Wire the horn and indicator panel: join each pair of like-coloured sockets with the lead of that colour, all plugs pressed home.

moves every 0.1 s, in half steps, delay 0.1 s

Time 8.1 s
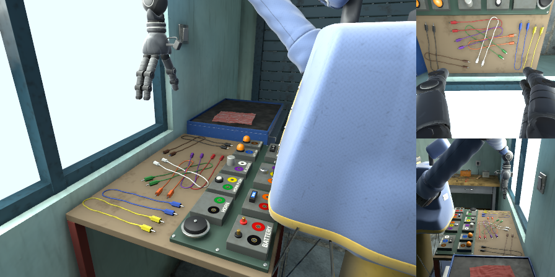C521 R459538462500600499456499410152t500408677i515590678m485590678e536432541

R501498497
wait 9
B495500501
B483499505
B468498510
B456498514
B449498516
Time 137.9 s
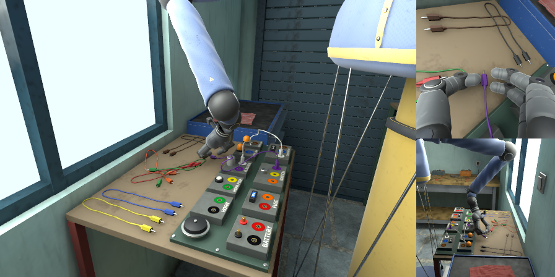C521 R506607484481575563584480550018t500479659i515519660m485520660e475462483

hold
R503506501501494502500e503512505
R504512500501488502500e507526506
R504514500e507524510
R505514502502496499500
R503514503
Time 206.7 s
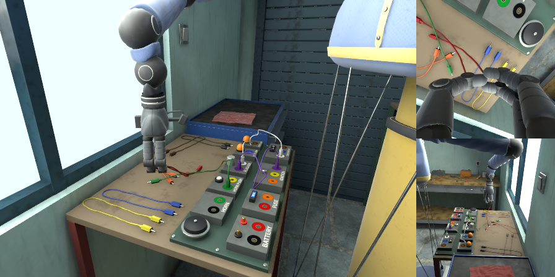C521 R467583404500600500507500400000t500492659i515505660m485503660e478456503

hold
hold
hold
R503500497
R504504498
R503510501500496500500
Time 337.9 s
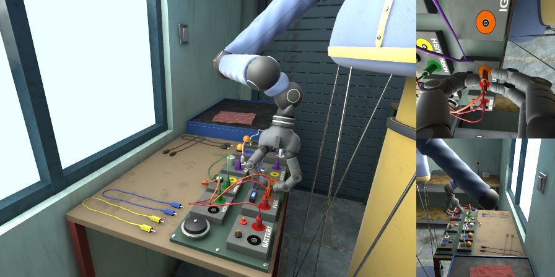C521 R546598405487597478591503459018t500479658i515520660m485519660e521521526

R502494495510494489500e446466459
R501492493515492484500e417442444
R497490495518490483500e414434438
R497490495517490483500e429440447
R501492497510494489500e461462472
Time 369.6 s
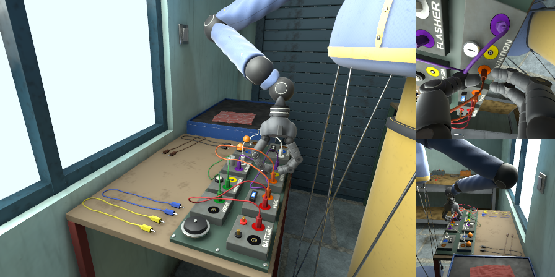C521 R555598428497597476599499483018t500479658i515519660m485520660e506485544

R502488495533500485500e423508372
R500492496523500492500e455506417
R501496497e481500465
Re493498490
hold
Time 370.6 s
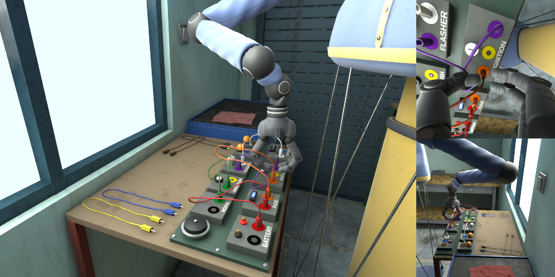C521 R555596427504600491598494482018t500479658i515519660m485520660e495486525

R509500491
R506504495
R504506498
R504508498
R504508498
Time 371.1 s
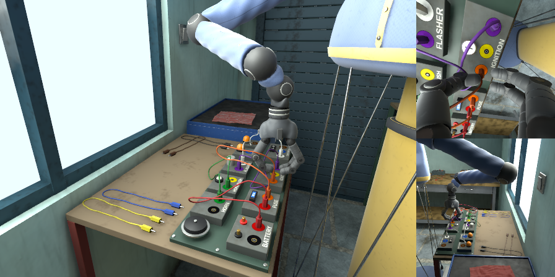C521 R556598426504600492598494482018t500479658i515519660m485520660e495488523

R502508499
R502508499
R501508497t500499502
R501510497
R504512498t500498504
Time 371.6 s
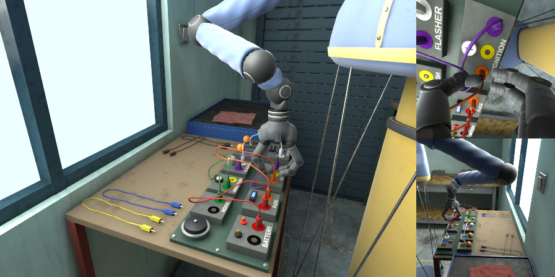C521 R555599426504600492598494482016t500481656i515519660m485520660e496489524

hold
R505508497499500498500t500497506
Rt500496506
Rt500495507
R505506497
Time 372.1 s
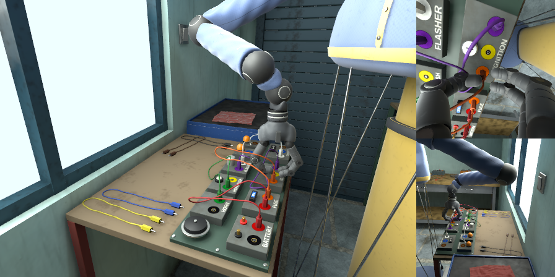C521 R555599426504600492598494482016t500481655i515519660m485520660e496489524

R502500499t500494508
R500496500t500494508
R500496500t500494507
Rt500493506
hold
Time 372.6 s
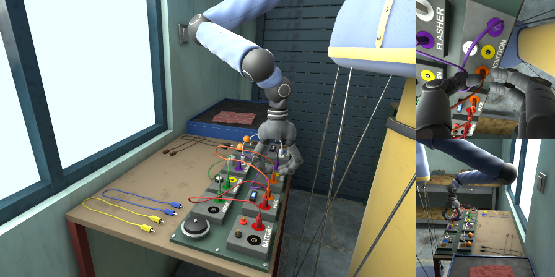C521 R555598426505600491598494482020t500477663i515519660m485520660e496488525

Rt500500498
Rt500503495
Rt500504495
hold
hold
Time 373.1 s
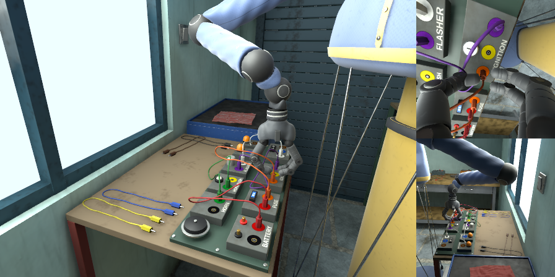C521 R555598426505600491598494482018t500479659i515519660m485520660e496488525

hold
R498490496
R494480496501502502500
R493470499
R492460497
R475448494502508495500
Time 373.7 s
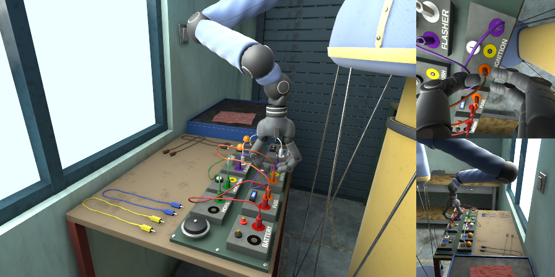C521 R553594426504600491598494481018t500479659i515519660m485520660e494484524

R454444491504520489500
R432458487505536482500e494438534
R422478483506550475500e503450540
R417492479506558471500e510468540
R417500479506558471500e512484532
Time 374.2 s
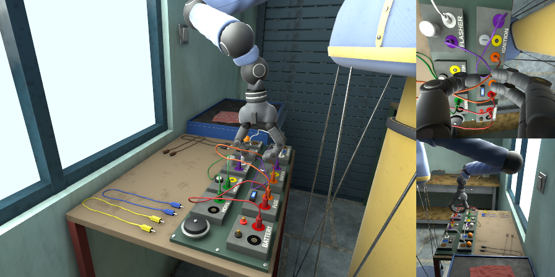C521 R537584423518598492585481451018t500479659i515519660m485520660e492470530

R420506480507558472500e512496525
R419512478507560472500e511504519
R422514479507558472500
R422516479508556474500
R424520478506556475500
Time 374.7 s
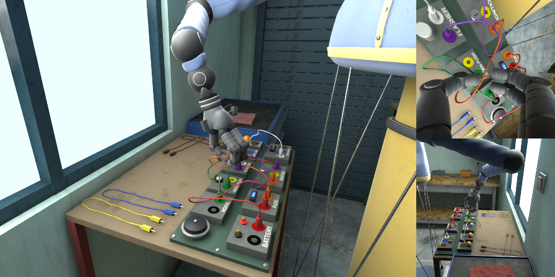C521 R517586418536592484543468416018t500479659i515519660m485520660e493471533

R421522477505556473500
R421528477504554471500
R418532474504554470500e506536484
R417538472502552471500
R411542470501546473500
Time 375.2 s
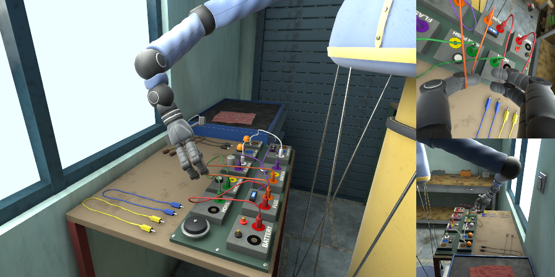C521 R493594411549579464479471407021t500476660i515519660m485520660e497483530

R415550473500532480500t500505497
R422550474499516489500t500510495
R446532483498502496500t500510495
R490518487t500502499
R506504495
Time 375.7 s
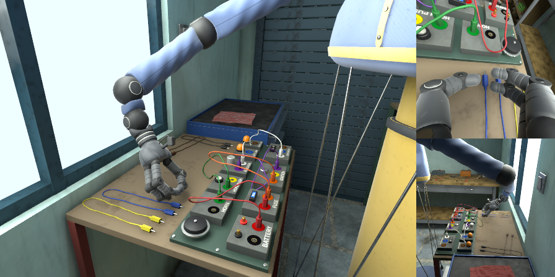C521 R477607405551571452454476415017t500480658i515519660m485520660e496491520

R510498498501498502500t500499501
hold
hold
hold
hold
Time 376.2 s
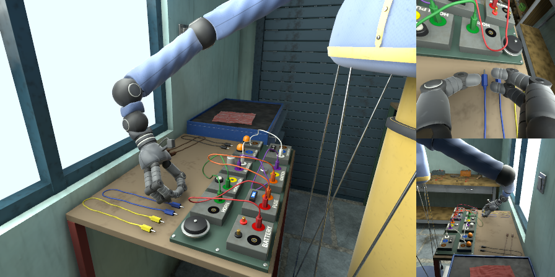C521 R478607404551572453455476414017t500480659i515519660m485520660e496491520

hold
R505502496
R506508493501502502500
R506510493
R505510496
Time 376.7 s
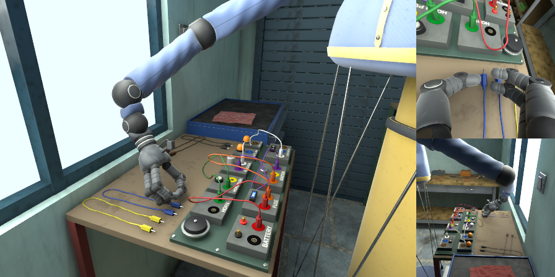C521 R478609404551572453455476414017t500480659i515519660m485520660e496492519

R503508503
R506508508
R508506512
R509504514
R506502508
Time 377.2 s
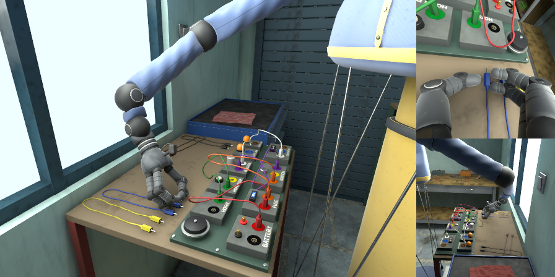C521 R479612406551572453454476414017t500480659i515519660m485520660e497494521

R503502503
Rt500499500
hold
Rm500499501
Rt500498501
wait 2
Rt500504500i500496500m500495500
Rt500505500i500495500
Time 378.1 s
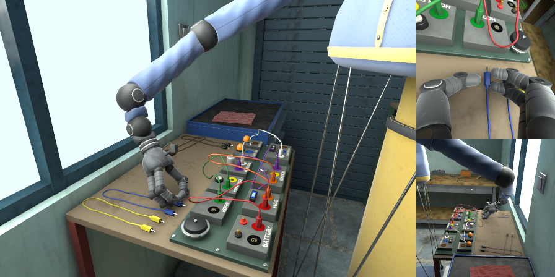C521 R480612406550572453454476414018t500479659i515519660m485520660e497494521

Ri500495500
Rt500504500i500495500m500500499
Rt500503500i500495500
Rt500503500i500495500
Rt500503500i500495500
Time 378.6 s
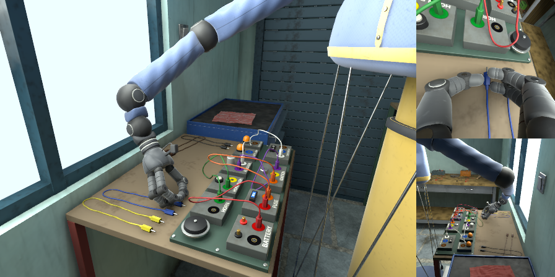C521 R480612406550572453455475414007t500486659i515511660m485520660e497494521

Rt500504500i500496500m500500501
Rt500504500
Rt500501500i500499500
R502500499t500505495i500494496m500494497
Rt500513490i500488492m500487494
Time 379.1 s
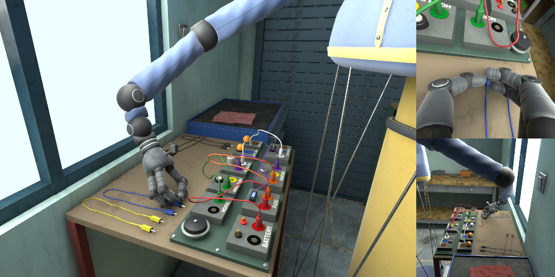C521 R480612406550572453454476414000t500490658i515506660m485520660e497494521

Rt500518486i500484489m500482491
Rt500517487
Rt500518488i500488493m500480491
Rm500480490
hold
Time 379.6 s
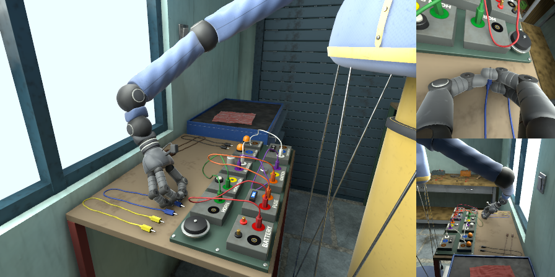C521 R480612407550572453454476414000t500492657i515500657m485520660e498494521

R504496498i500488492m500479489
R508484498e497490503
R512466501i500489493m500480490e499482516
R518438520498500501500t500514491i500491495m500482491e508470547
R525418544496500502500t500511494i500494497m500485493
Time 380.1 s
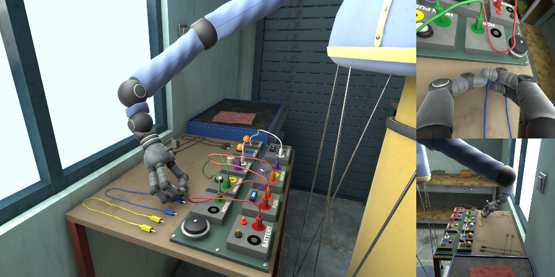C521 R481607407550572453454476414000t500492657i515500657m485520660e498491523

R522418571493502508500t500508495i500496497m500487494
R517432589488502512500t500512492i500493495m500485492
R512446602484504518500t500514490i500491494m500483492
R509456604483504521500t500517488i500489492m500481490e582456621
R509464606483504521500t500519486i500488491m500479488e587454612
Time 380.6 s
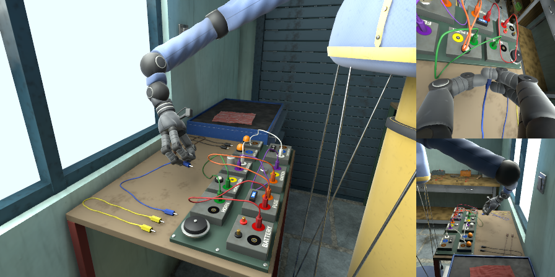C521 R485589430539573445456462419000t500491658i515500658m485520661e512480553

R507468611483504525500i500488491
R506474614482502528500t500519486i500487491m500478488
R505476616483502530500
R506480618484504532500
R507484620486504535500m500478487e615444577
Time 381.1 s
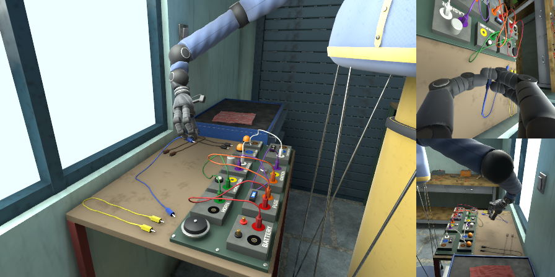C521 R485581466516571431469437428000t500492658i515499657m485520661e546465587

R507486620488504536500
R506486614493504536500
R508490613496504539500
R509492615500504542500
R514494615505504544500
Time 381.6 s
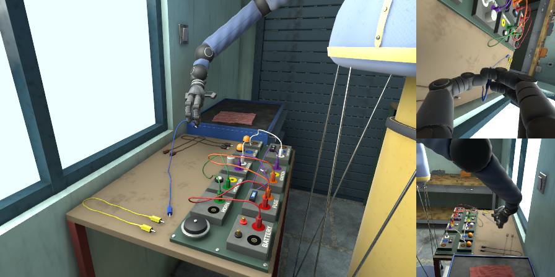C521 R486578499488567427493426433000t500492658i515499657m485520661e575449602

R518494611511506548500
R526496598519506551500
R533498582530506555500
R553498553536508554500
R581498513542510547500
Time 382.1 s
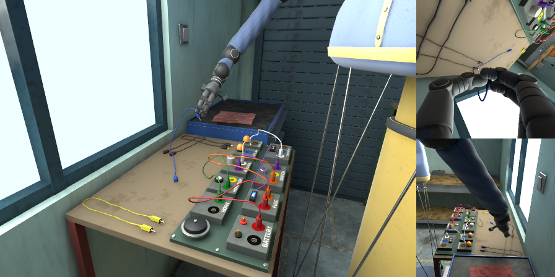C521 R494578525453567443523447418000t500492658i515499657m485520661e596433607

R600500478543510540500
R606500449538508531500
R601504433535508523500
R595508425531508519500
R586510425525508515500
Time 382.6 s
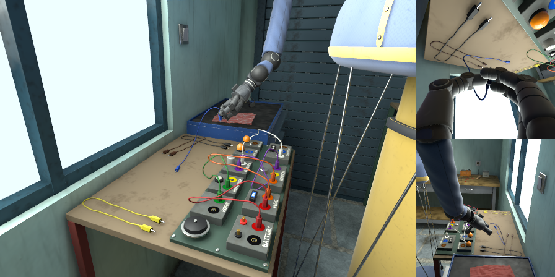C521 R520578514431567472526487404000t500492658i515499657m485520661e597437607

R576514427521506512500
R569516430518506511500e449632475
R565518430516504510500
R559524428514504507500
R559532428511504506500
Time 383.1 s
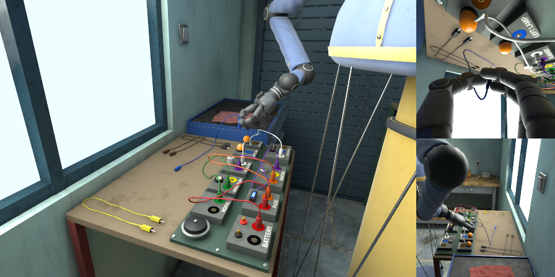C521 R537582498425565484523504403000t500492658i515499657m485520661e587463602

R548542436507504506500t500519487m500477486
R530556446e520606458
R515548462e531562477
R508526483e523520494
R502508495t500518487e514498502
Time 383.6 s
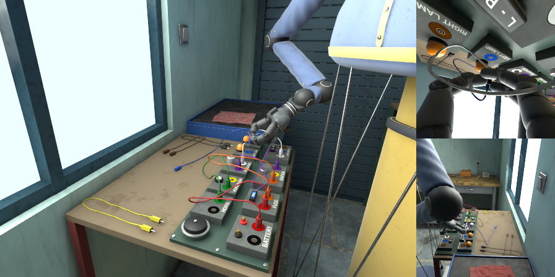C521 R545594486423563489521509403000t500492658i515499658m485520661e590496590

R499502498t500517488i500490494m500482491e512490508
Rt500514490i500493495m500484492e510490507
Rt500510493i500495497m500487494
Rt500509494i500496497m500488495
hold
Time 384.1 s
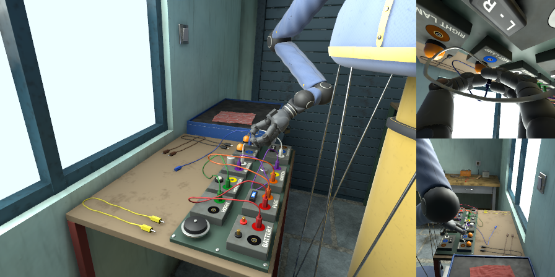C521 R545595486423563489521508403000t500492658i515500658m485520661e592496591

hold
R501500497502498499500
R504504498504498498500
R504506500505496497500
R504508500505496497500e507490506
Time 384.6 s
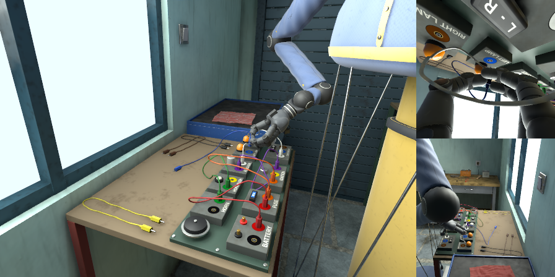C521 R545596486424565489523511403000t500492659i515501658m485519661e591495591

R502508499504498498500e514492507
R504508498502498499500e513494505
R504506498e513492505
R501502497e514494502
R501502497e513492505
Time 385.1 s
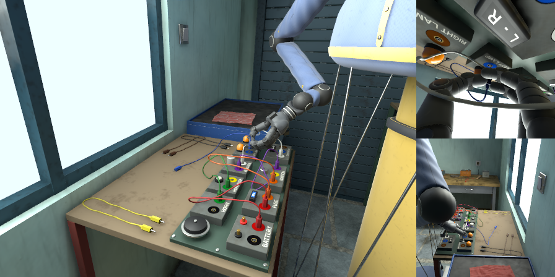C521 R545598486425565489524512404000t500492659i515501658m485519661e595496591

Re513492505
R504502498
hold
R502498499t500510493m500488494
Rt500513491i500493495m500486493
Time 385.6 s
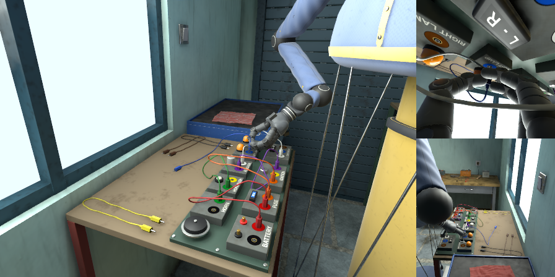C521 R545599486425565489524512404000t500492659i515501658m485519661e597496592

hold
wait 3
Ri500493496
R503498497t500509494i500495498m500488495
R503498497501500502500
R504500498i500495497
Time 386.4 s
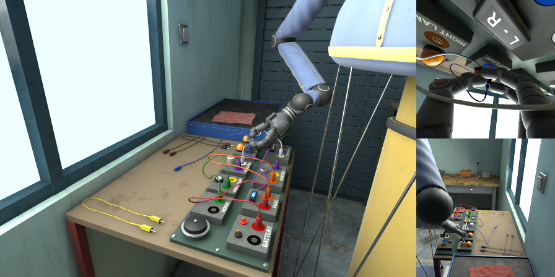C521 R545599486425565489525512404000t500492659i515501659m485519661e597496592

hold
Rt500512492i500493496m500487494
R501500497t500511492i500494496
Rt500511493
R501500497
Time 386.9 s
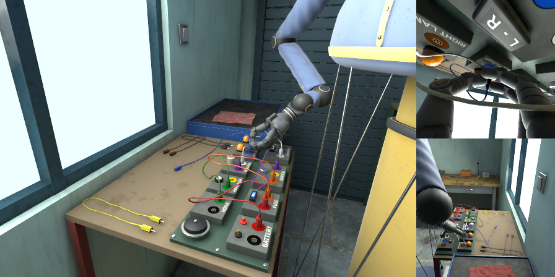C521 R546599486425565489524512404000t500492659i515500658m485519661e598496591

Rt500510494i500495497m500488495
R502502499t500511492i500494496m500488494
Rt500513491i500492495m500486493
R501504497t500515489i500491494m500484492
Rt500517488i500489493m500482491
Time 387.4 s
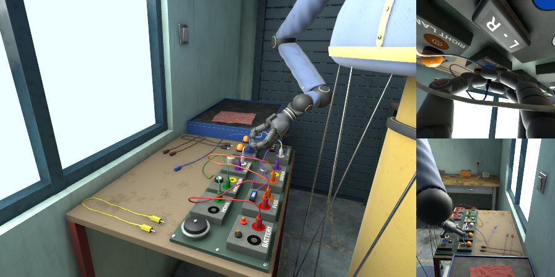C521 R546600486425565489524512404000t500492659i515500658m485519661e598496591

Rt500519486i500488492m500480490
R501498497t500521484i500487490m500479488
Ri500487491
hold
hold
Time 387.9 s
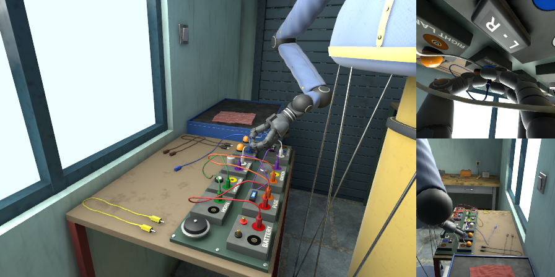C521 R546600486425565489524512404000t500492659i515499658m485519661e598497591

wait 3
R502500499499502498500
R502502499498502496500
R501504497500500496500
R501506497502500495500
R501506497500500496500
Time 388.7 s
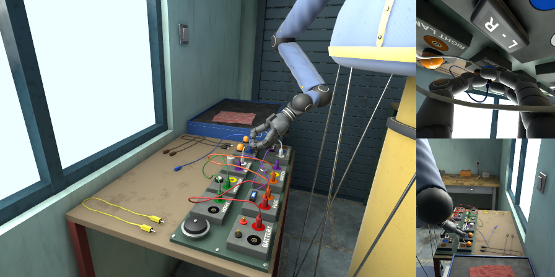C521 R546600486426567490524511404000t500492659i515499658m485519661e597496592

R501504497500500496500
R501504497502500495500
R501506497502498495500
R501508497502498495500
R501508497501500493500
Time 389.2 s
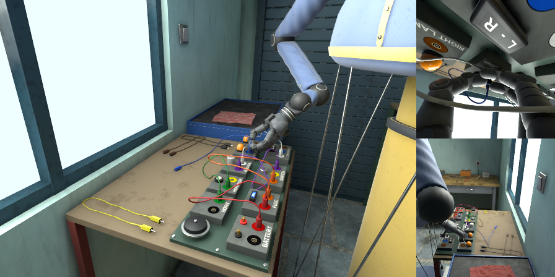C521 R546601486429570490525511404000t500492659i515499658m485519661e596494592

R502510499
R502510499500500496500
hold
hold
hold
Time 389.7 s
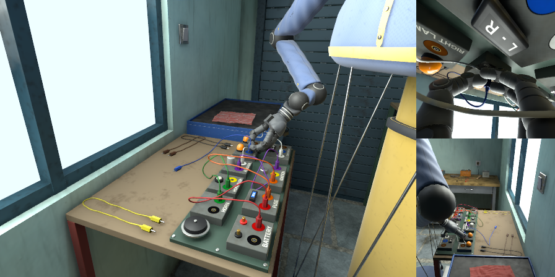C521 R546603487432573490525510404000t500491659i515498658m485519660e595493593

hold
R501500497i500488491m500479489
R503496497t500515488i500495494m500483492
Rt500501496i500508500m500492497
R501494497t500490499i500516501m500499499
R500492496501500493500t500487500i500517502m500501500
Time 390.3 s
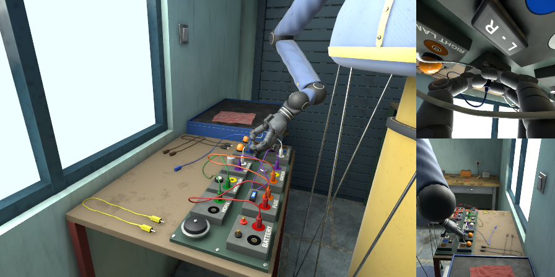C521 R546602487432573490525510404000t500488658i515505657m485517660e595493593

R499490494501500484500t500488501i500514503
R497490495502498479500t500495501m500502500
R497490495501498478500m500501500
R498488492500500476500t500501500
R499490494499500474500i500501500
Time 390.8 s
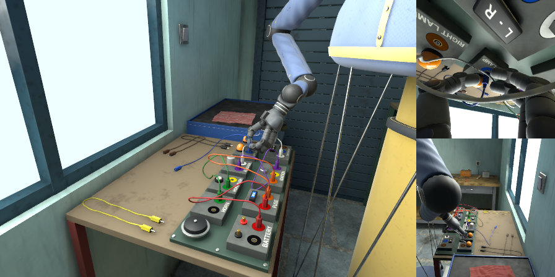C521 R545601486445583491526507404018t500478659i515519660m485519660e591485596

R501490493500498476500
R501490497501498478500
R502490495500500480500
R503492497500500480500e465454505
R502494495500498480500
